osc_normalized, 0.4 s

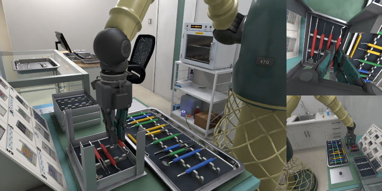R 836 -159 87, -1 1 -100, -98 21 1, 9. Camera 1110 224 375, -66 -67 -35, -72 69 3

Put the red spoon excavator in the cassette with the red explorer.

[0.001, -0.005, -0.127, 0.000, 0.000, 0.000, 0.89]
